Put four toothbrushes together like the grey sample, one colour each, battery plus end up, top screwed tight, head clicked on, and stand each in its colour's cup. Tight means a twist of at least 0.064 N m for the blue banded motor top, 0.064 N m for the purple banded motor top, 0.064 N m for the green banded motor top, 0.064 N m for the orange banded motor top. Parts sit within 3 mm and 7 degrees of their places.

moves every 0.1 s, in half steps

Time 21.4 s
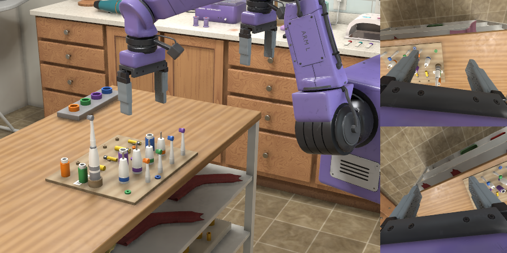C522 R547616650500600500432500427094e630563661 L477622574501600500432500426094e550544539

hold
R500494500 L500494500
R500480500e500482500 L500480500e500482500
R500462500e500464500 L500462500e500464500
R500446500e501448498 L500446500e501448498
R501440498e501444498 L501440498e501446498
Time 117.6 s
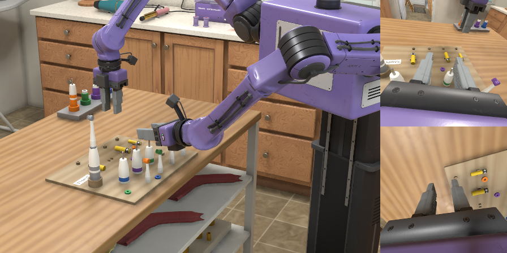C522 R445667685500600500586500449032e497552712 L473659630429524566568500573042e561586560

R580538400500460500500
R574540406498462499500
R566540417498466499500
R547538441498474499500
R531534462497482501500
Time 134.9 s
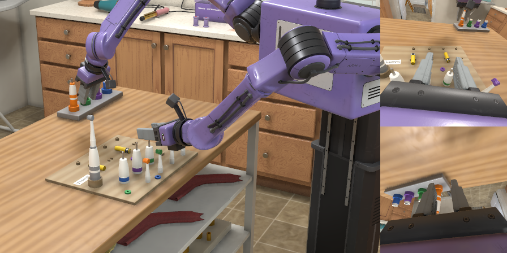C522 R421665709470588536438511423030e492558713 L473659630429524566568500573042e561586560

R531528351464494452500e464558499
R530526353464494452500e460562486
R532526354464494452500e459562471
R534524355463494454500e459562458
R532522354461494454500e460564447
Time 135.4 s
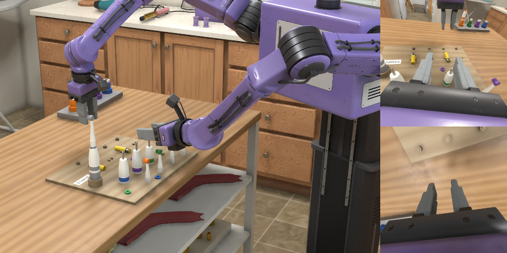C522 R428671675505599510446511417030e483571708 L473659630429524566568500573042e561586560

R532520354461496454500e462570439
R532520354461496454500e464578431
R531520356462496455500
R529518364463496458500
R527516376465496463500
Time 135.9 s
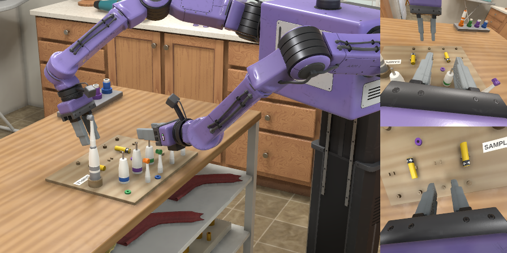C522 R434675644537592485451506413030e477586693 L473659630429524566568500573042e561586560

R521512400470496471500
R516508427477498479500
R510504460
R505502482494500495500
hold
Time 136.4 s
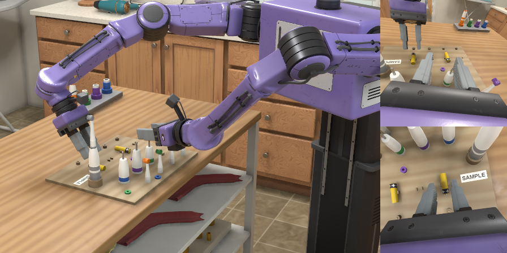C522 R437676629550582473453500412030e476597683 L473659630429524566568500573042e561586560

hold
hold
R500516500
R500534500500498500500
R502544501
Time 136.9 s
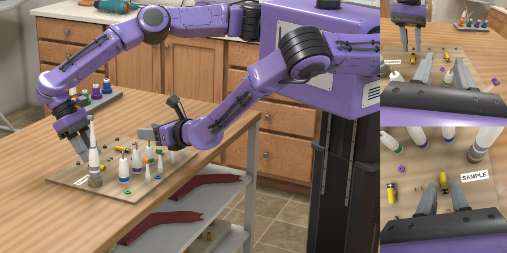C522 R437680629551582473454500411030e476599682 L473659630429524566568500573042e561586560

R500540500
R499526502
hold
hold
R500498500500500500479
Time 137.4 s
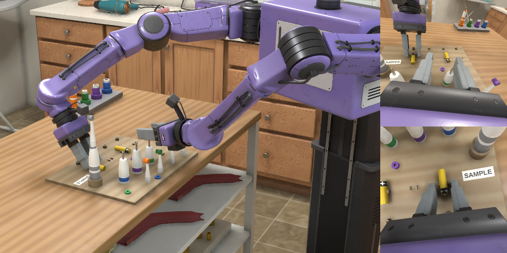C522 R437684630551582474454500411030e476603680 L473659630429524566568500573042e561586560

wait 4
R501500498500500500495
hold
hold
hold
R499486502502500501500
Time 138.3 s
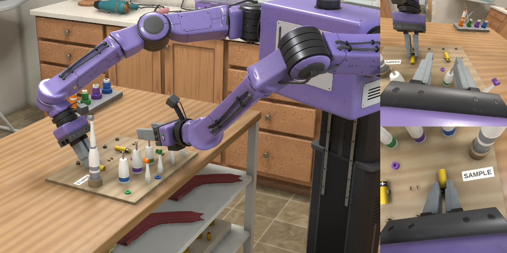C522 R437684629551582474454500411013e476603679 L473659630429524566568500573042e561586560

R499472506504502502500
R497462528512504502500
R496464554523508503500
R491470590537514508500
R486474617545518510500e503438558
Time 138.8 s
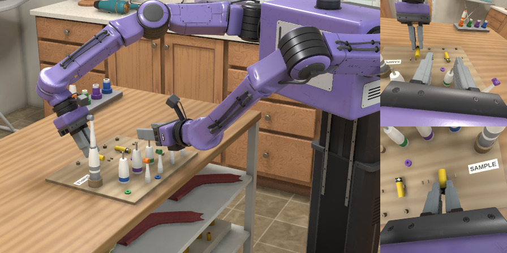C522 R436678635549585479451507413013e476594685 L473659630429524566568500573042e561586560

R484478638550520513500e507438560
R481480648551522515500
R482482651552522518500
R482480651552522518500
R482480651552522521500e516452538
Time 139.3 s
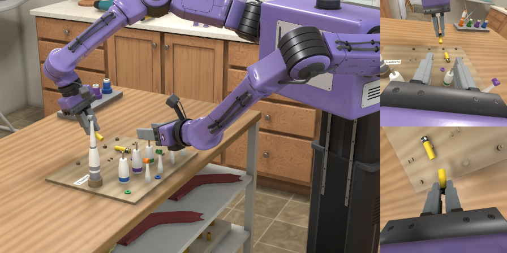C522 R432674667536593506435530430013e478581696 L473659630429524566568500573042e561586560

R481478653551522523500e515458535
R481478653550522524500e517460532
R481478653550522526500e516462525
R482476651549522528500e515466519
R482476651548522530500
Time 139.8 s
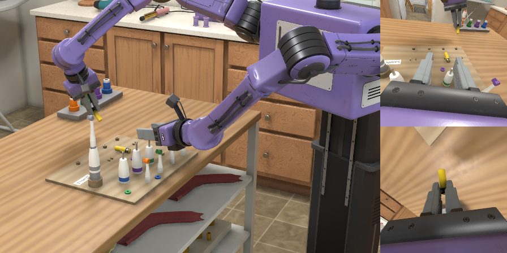C522 R428669699523591535419538455013e481573703 L473659630429524566568500573042e561586560

R482474651547522531500
R480474650546522533500e511478506
R480472650545520535500e507484504
R480472650545518535500e504490500
R480472650544518537500e503494495
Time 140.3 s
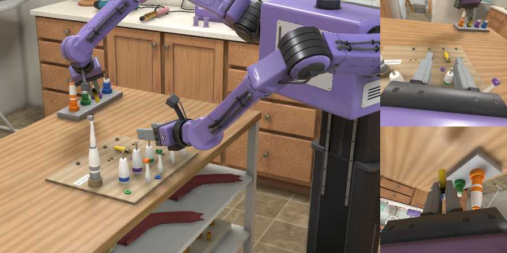C522 R424664731510579560406527480013e484568705 L473659630429524566568500573042e561586560

R479470647541516538500e497500492
R481472639539514538500e496506491
R483472627536512535500e493512492
R487478602530508529500
R489482573522506523500
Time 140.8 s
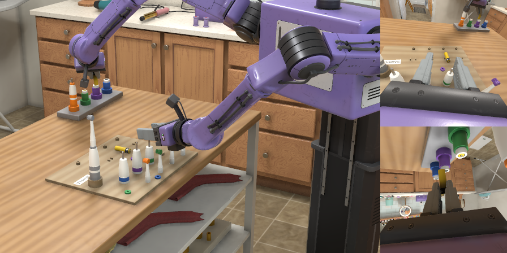C522 R421660757501564577400508495013e483570704 L473659630429524566568500573042e561586560

R492490541
R495494518
hold
hold
hold
R501512498
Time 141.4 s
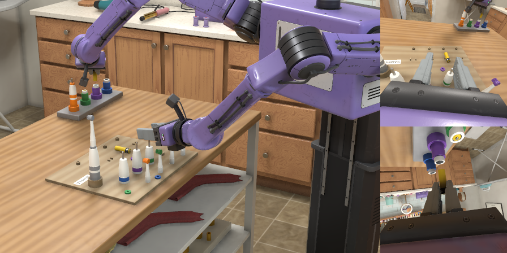C522 R420658764497558582400500497013e482571704 L473659630429524566568500573042e561586560

R502524496
R502530496
R501526498
hold
hold
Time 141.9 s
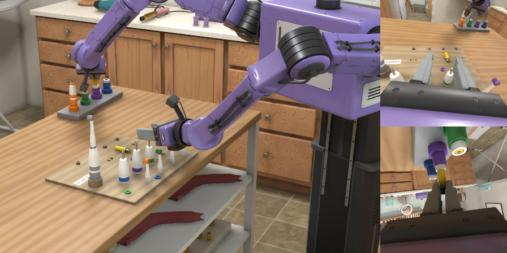C522 R420662764497557582400500497013e481574702 L473659630429524566568500573042e561586560

hold
hold
R500496500
R500488500
R500486500
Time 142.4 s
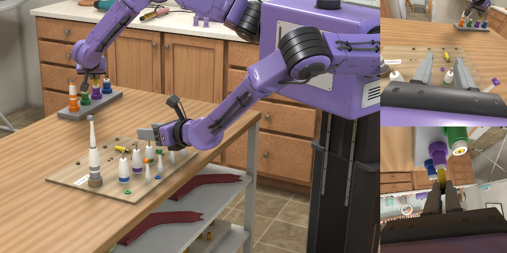C522 R420662764497558582400500496013e481573703 L473659630429524566568500573042e561586560

hold
R503494499
hold
hold
R499504497
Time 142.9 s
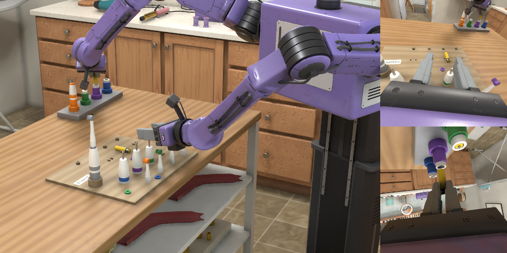C522 R420661764497558582400500496013e481572703 L473659630429524566568500573042e561586560

R500510496e498506504
R500512496
R501512498
hold
R500506500
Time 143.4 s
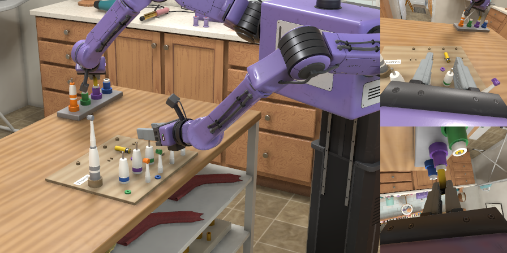C522 R420662763497557582400500497013e481574703 L473659630429524566568500573042e561586560

R500506500 L500500500
hold
hold
R500496500
R500488500
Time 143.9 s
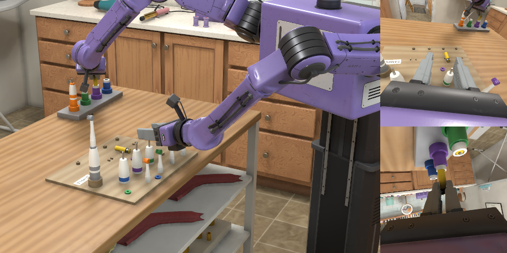C522 R420662763497557582400500496013e481574703 L473659630429524566568500573042e561586560

R499486502
hold
hold
hold
hold
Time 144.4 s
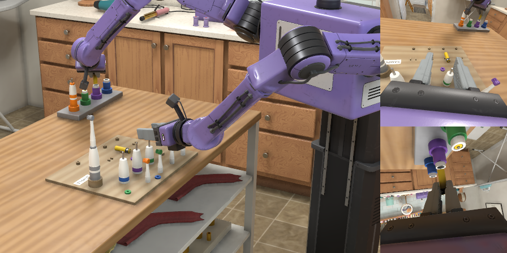C522 R420660763497558582400500496013e481572703 L473659630429524566568500573042e561586560

R501504503
R499508506
R500512504
R500514504
R500510500
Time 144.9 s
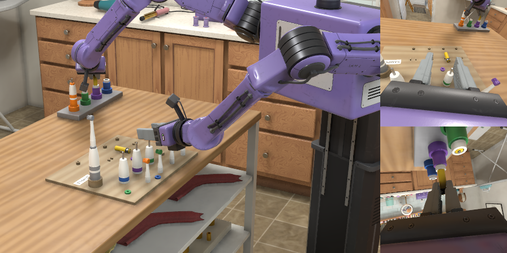C522 R420662764497557582400500497013e481574703 L473659630429524566568500573042e561586560

hold
R501504498500500500500
hold
hold
R500494500
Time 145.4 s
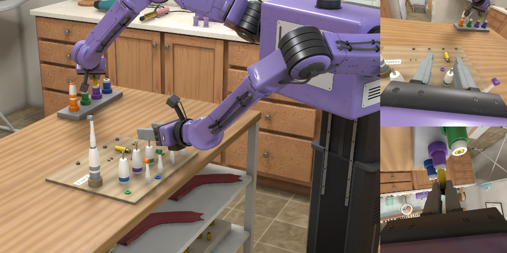C522 R420662764497557582400500496013e481574702 L473659630429524566568500573042e561586560

R500486500
R499484502
hold
hold
hold
hold
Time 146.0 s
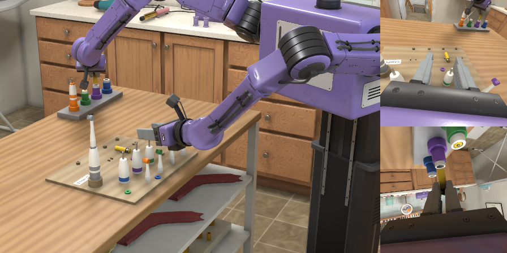C522 R420660764497557582400500497013e481573703 L473659630429524566568500573042e561586560

R501506498
R500510496e499506502
R500514496e498510504
R501514498
hold
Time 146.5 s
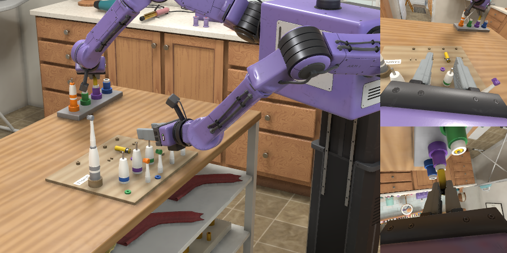C522 R420662764497557582400500497013e481574703 L473659630429524566568500573042e561586560

hold
hold
hold
R500496500
R500486500
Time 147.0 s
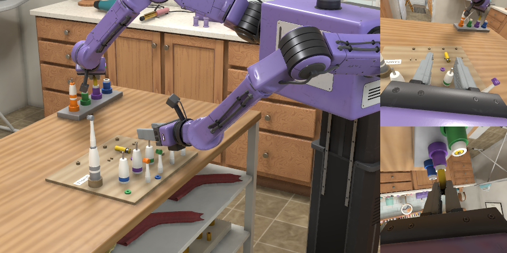C522 R420662764497557582400500496013e481574703 L473659630429524566568500573042e561586560

R500484500
hold
hold
hold
hold
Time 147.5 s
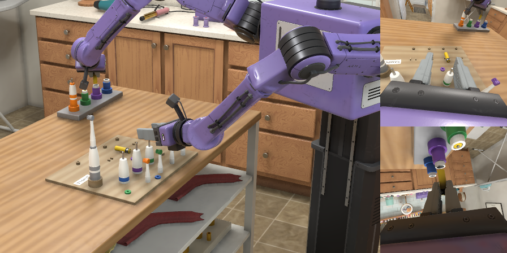C522 R420660764497557582400500497013e481573703 L473659630429524566568500573042e561586560

R502502501504494500500
R502504501509490500500
R502504501511486501500
R500502500511486501500
hold
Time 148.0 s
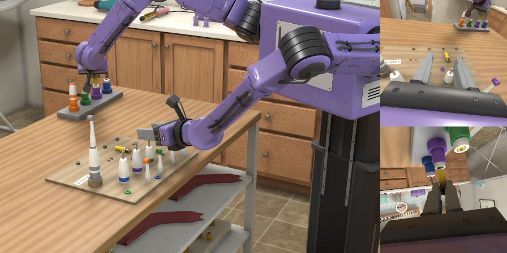C522 R420661764491553584401500490013e481572700 L473659630429524566568500573042e561586560

R502500501504494500500
hold
hold
hold
R499502502
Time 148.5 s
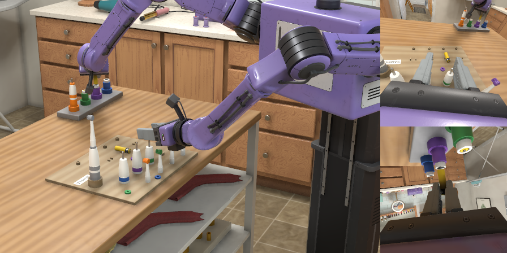C522 R420661764489551585401500487013e481572698 L473659630429524566568500573042e561586560

R499506502
R499512502
R499512502
R499510502
hold
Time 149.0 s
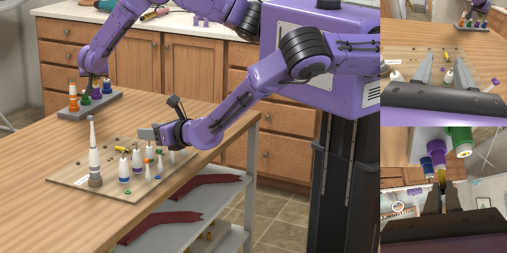C522 R419662765489551585401500487013e480574698 L473659630429524566568500573042e561586560

hold
hold
hold
hold
R500502500500502500500
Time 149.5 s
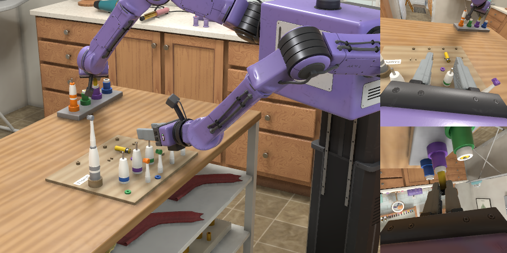C522 R419664765489551585401500487013e480574698 L473659630429524566568500573042e561586560

hold
hold
hold
hold
R500500500506500501500e498504495
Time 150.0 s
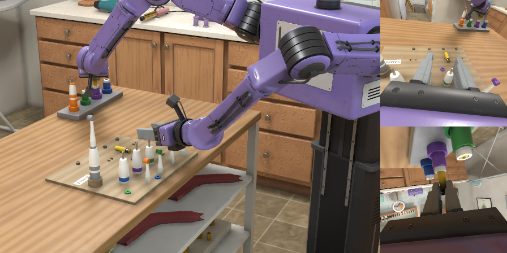C522 R419663765490551585401500488013e480575698 L473659630429524566568500573042e561586560

R501500498511500501500e494512490
R502502496514500503500
R502504496512498502500
R503508499511500501500
R500508500
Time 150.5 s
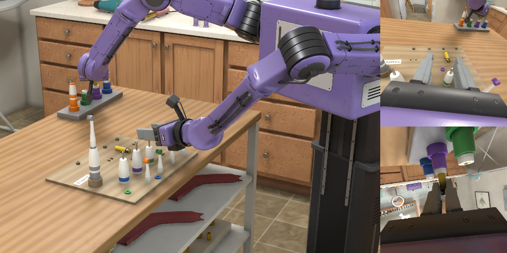C522 R420664764489543589401500488013e479578695 L473659630429524566568500573042e561586560

R500506500
hold
hold
hold
R502504501
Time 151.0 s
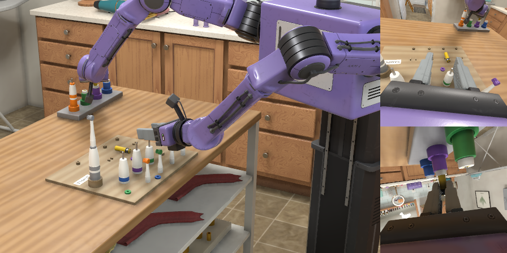C522 R420665764489543590401500488013e478579695 L473659630429524566568500573042e561586560

R502510501
R502516501
R500516500
hold
R500504500500498500514
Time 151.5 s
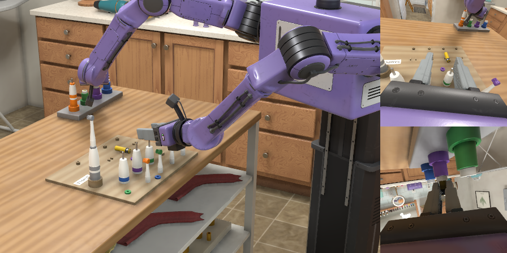C522 R420668765489543590401500488013e478581694 L473659630429524566568500573042e561586560

R500500500500498500510
hold
hold
R500498500
R501488498500498496500
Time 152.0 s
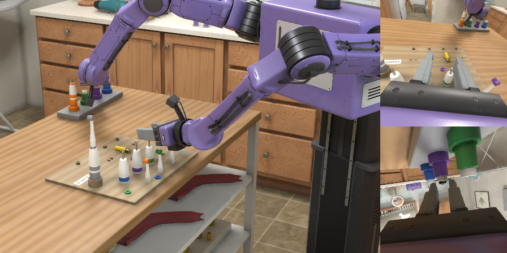C522 R420668765489543590401500487023e478581694 L473659630429524566568500573042e561586560

R502476492498494487507
R510476473496482469500
R516482452495470450500e518446509
R525494427493454428500e523440512
R532504406492442412500e526440516
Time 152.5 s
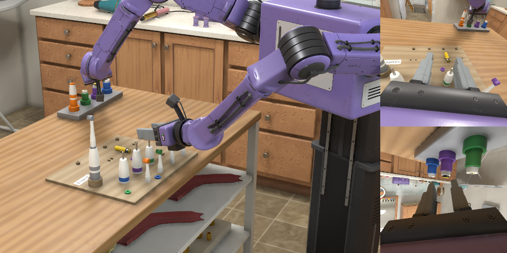C522 R422664756486550585410530468030e480572695 L473659630429524566568500573042e561586560

R536512393491432405500e528442515
R540516385494424404500e527450517
R540518381495420407500e526456520
R542518382496416410500e524464524
R540518381498412413500e521472525
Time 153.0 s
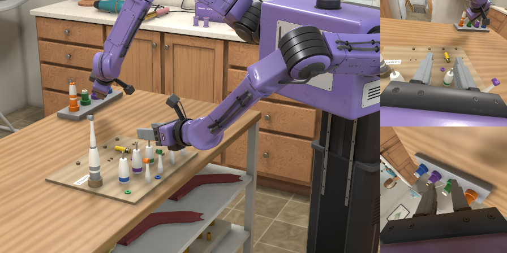C522 R431667731480565573478570432030e486562699 L473659630429524566568500573042e561586560

R540518381499408416500e518478525
R540518381502406420500e514486525
R540516381502402424500e510490523
R540518381504400428500e507496522
R540518381504396432500e503502520
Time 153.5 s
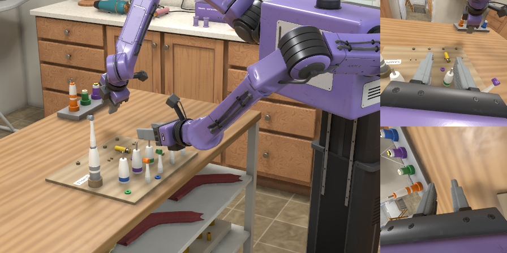C522 R438671709475577559557561445030e489558704 L473659630429524566568500573042e561586560

R540516381506394437500e501506516
R538516380507392443500e496510512
R539516378509388448500e493512505
R539516378512386452500e489516499
R541516379513384457500e489516492
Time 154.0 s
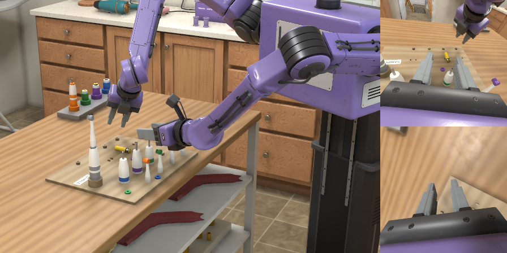C522 R448674680468586539594525523030e488560705 L473659630429524566568500573042e561586560

R540514381514386460500e487518486
R539514387515390467500e485516481
R534512396514398473500e485516476
R528510417509418482500
R520508440507440488500
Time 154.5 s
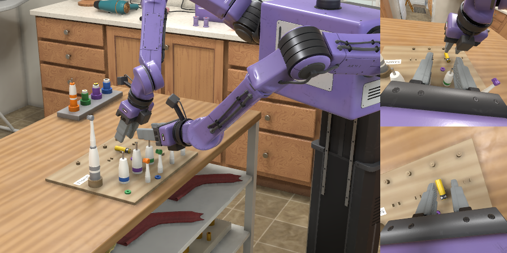C522 R455677659463590523556502583030e485563701 L473659630429524566568500573042e561586560

R512504468504466493500
R506502485
hold
hold
hold
R500518500500498500500
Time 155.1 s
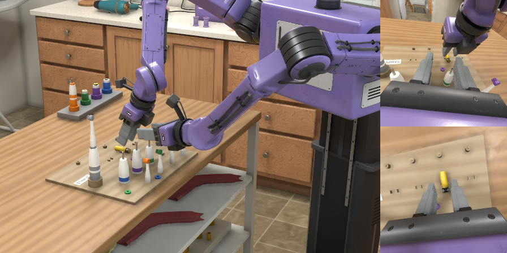C522 R456677656463591520547500588030e485564699 L473659630429524566568500573042e561586560

R500534500
R501544498
R501538498e485526485
R500524500
R502512501
